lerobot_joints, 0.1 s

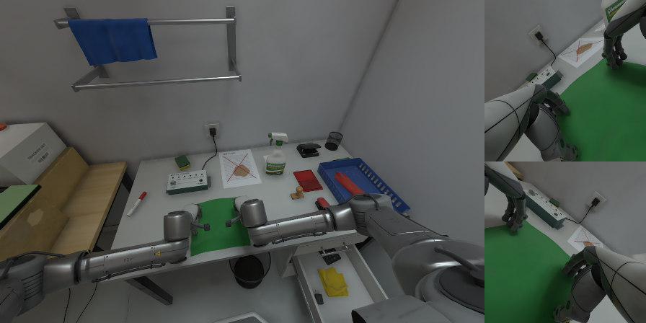R joints 39 39 -83 109 4 -72 90, 541 -89 758, 1 0 -100, 100 8 1, 63, tips 12 11 134, 25 90 135, 7 90 135, -11 91 132. L joints 39 41 -83 110 5 -69 89, 542 98 758, 0 -1 -100, -99 11 0, 64, tips 12 -11 134, 25 -90 135, 7 -91 136, -11 -91 131. Torso joints 772. Base. Head -11 43. Camera 137 -16 1476, 72 -15 -68, -20 -98 0
{"right_j1.pos": 39.1, "right_j2.pos": 38.7, "right_j3.pos": -82.9, "right_j4.pos": 109.2, "right_j5.pos": 4.0, "right_j6.pos": -71.5, "right_j7.pos": 90.2, "right_grip.pos": 61, "right_thumb_x.pos": 12.1, "right_thumb_y.pos": 11.2, "right_thumb_z.pos": 134.1, "right_index_x.pos": 24.6, "right_index_y.pos": 90.4, "right_index_z.pos": 135.3, "right_middle_x.pos": 6.6, "right_middle_y.pos": 90.5, "right_middle_z.pos": 135.1, "right_ring_x.pos": -11.3, "right_ring_y.pos": 91.2, "right_ring_z.pos": 131.5, "left_j1.pos": 39.4, "left_j2.pos": 40.5, "left_j3.pos": -83.0, "left_j4.pos": 109.7, "left_j5.pos": 5.0, "left_j6.pos": -69.0, "left_j7.pos": 88.7, "left_grip.pos": 61, "left_thumb_x.pos": 12.1, "left_thumb_y.pos": -10.9, "left_thumb_z.pos": 134.2, "left_index_x.pos": 24.7, "left_index_y.pos": -90.5, "left_index_z.pos": 135.4, "left_middle_x.pos": 6.6, "left_middle_y.pos": -91.0, "left_middle_z.pos": 135.6, "left_ring_x.pos": -11.3, "left_ring_y.pos": -91.2, "left_ring_z.pos": 131.4, "t1.pos": 771.6, "forward.pos": 0.0, "left.pos": 0.0, "turn_left.pos": 0.0, "pan.pos": -11.5, "tilt.pos": 42.9}

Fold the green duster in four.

{"right_j1.pos": 38.4, "right_j2.pos": 38.3, "right_j3.pos": -83.0, "right_j4.pos": 108.0, "right_j5.pos": 3.2, "right_j6.pos": -70.6, "right_j7.pos": 90.3, "right_grip.pos": 61, "right_thumb_x.pos": 12.2, "right_thumb_y.pos": 11.0, "right_thumb_z.pos": 134.1, "right_index_x.pos": 24.8, "right_index_y.pos": 90.5, "right_index_z.pos": 135.6, "right_middle_x.pos": 6.6, "right_middle_y.pos": 90.6, "right_middle_z.pos": 135.4, "right_ring_x.pos": -11.3, "right_ring_y.pos": 91.3, "right_ring_z.pos": 131.5, "left_j1.pos": 38.8, "left_j2.pos": 40.1, "left_j3.pos": -83.1, "left_j4.pos": 108.5, "left_j5.pos": 4.2, "left_j6.pos": -68.1, "left_j7.pos": 88.8, "left_grip.pos": 62, "left_thumb_x.pos": 12.2, "left_thumb_y.pos": -10.7, "left_thumb_z.pos": 134.2, "left_index_x.pos": 24.7, "left_index_y.pos": -90.2, "left_index_z.pos": 135.4, "left_middle_x.pos": 6.6, "left_middle_y.pos": -91.2, "left_middle_z.pos": 135.6, "left_ring_x.pos": -11.2, "left_ring_y.pos": -91.4, "left_ring_z.pos": 131.4, "t1.pos": 771.6, "forward.pos": 0.0, "left.pos": 0.0, "turn_left.pos": 0.0, "pan.pos": -11.5, "tilt.pos": 42.9}
